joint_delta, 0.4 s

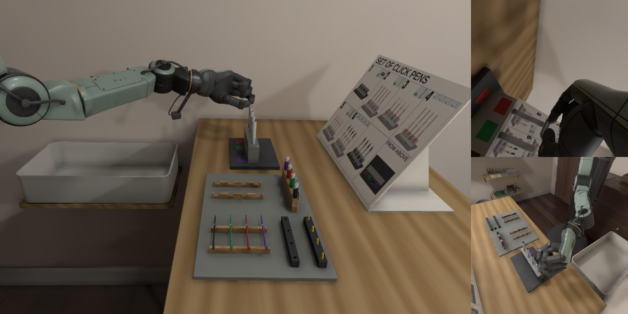R joints -35 28 67 -64 -35 -13, 794 307 955, 80 -54 -26, 57 82 5, 3, tips 22 40 128, 24 72 131, 8 52 85, -13 48 76. Torso joints 662. Camera 544 -578 1225, 20 88 -43, 98 -21 3

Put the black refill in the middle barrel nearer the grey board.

R504489545546479463499t500500500i500500500m500499503r500500503
